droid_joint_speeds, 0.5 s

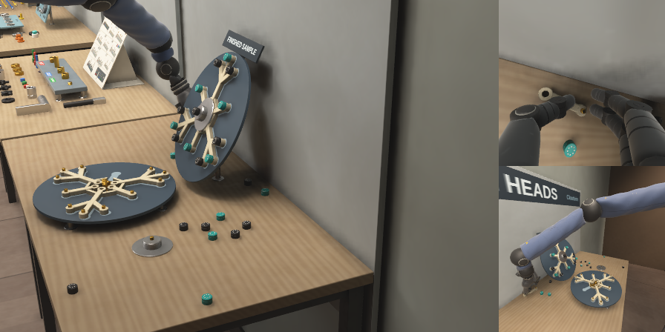R joints 81 17 -123 47 -64 -15 -126, 1020 -401 44, 21 -48 -85, -34 -85 40, 26, tips 0 -23 175, 15 25 178, -15 25 178. Torso joints 898. Base. Camera -595 -1781 822, 73 56 -39, 60 -80 -2

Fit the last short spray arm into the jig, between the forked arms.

[-0.01, -0.01, 0.00, -0.02, 0.00, 0.00, 0.00, 0.77, 0.000, -0.013, 0.004, 0.000, 0.000, 0.000, 0.000, 0.000, 0.000, -0.001, 0.000, 0.000, 0.000]
